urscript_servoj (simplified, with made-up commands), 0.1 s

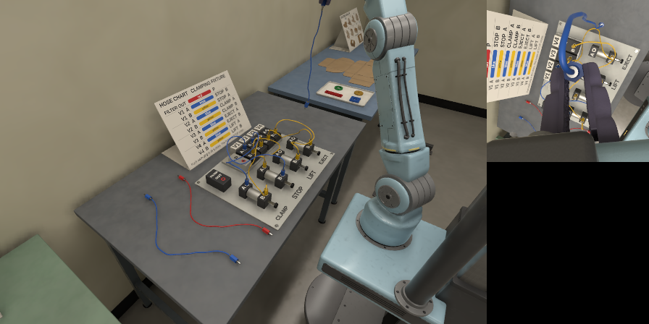R joints 27 25 -18 34 -30 116 -15, 508 -319 584, 35 -29 -89, -86 -49 -18, 12. Torso joints 511. Base. Camera 111 682 747, 46 -61 -64, -81 -59 -1
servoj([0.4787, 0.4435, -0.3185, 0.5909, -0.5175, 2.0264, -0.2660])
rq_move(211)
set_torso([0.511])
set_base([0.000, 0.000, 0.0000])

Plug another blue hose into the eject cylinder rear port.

servoj([0.5197, 0.4574, -0.3180, 0.6611, -0.4572, 1.8362, -0.2247])
rq_move(255)
set_base([0.000, 0.000, -0.0001])
